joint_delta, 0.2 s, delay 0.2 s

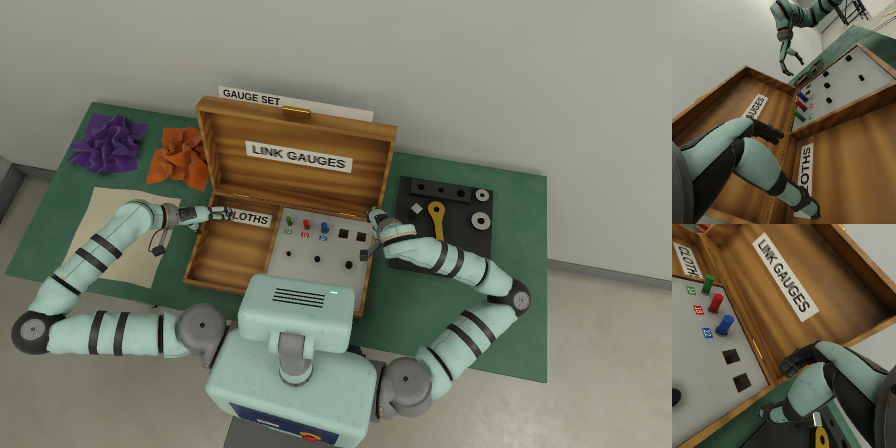R joints 90 62 -46 128 106 -104 90, 470 -87 133, 0 1 -100, 89 46 1, 48, tips 13 9 105, 18 69 105, 3 70 105. L joints 95 133 -83 130 164 -52 -44, 381 330 127, 15 -21 -97, -57 78 -26, 81, tips 13 10 103, 18 -89 104, 3 -90 105. Torso joints 148. Base. Camera 96 -82 1107, 35 9 -93, 25 -97 0

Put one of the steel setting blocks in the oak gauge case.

R326616644486545611183501i500500500m500501499 L499498500499499501500500i500500500
